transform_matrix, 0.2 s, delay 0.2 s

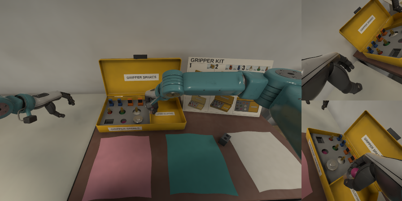R 539 -121 106, -1 0 -100, 97 24 -1, 20, tips 16 28 124, 22 64 125, 4 62 126. L 629 261 117, 23 -14 -96, -84 48 -27, 50, tips 15 -14 125, 21 -79 126, 4 -80 126. Base. Head -14 41. Camera 171 -21 497, 73 -19 -66, -25 -97 0
right matrix: -0.237 0.971 -0.006 0.539 0.971 0.237 -0.004 -0.121 -0.003 -0.007 -1.000 0.106; gripper: 0.020; thumb: 0.016 0.028 0.124; index: 0.022 0.064 0.125; middle: 0.004 0.062 0.126
left matrix: -0.498 -0.836 0.232 0.629 -0.867 0.479 -0.135 0.261 0.002 -0.268 -0.963 0.117; gripper: 0.050; thumb: 0.015 -0.014 0.125; index: 0.021 -0.079 0.126; middle: 0.004 -0.080 0.126
base: 0.000 0.000 0.000
head: -0.250 0.720

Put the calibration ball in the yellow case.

right matrix: -0.369 0.930 -0.001 0.556 0.930 0.369 -0.003 -0.044 -0.002 -0.002 -1.000 0.107; gripper: 0.005; thumb: 0.017 0.045 0.119; index: 0.021 0.053 0.121; middle: 0.005 0.056 0.123
left matrix: -0.498 -0.836 0.232 0.629 -0.867 0.479 -0.136 0.261 0.003 -0.269 -0.963 0.117; thumb: 0.015 -0.014 0.124; index: 0.021 -0.079 0.125
head: -0.252 0.720
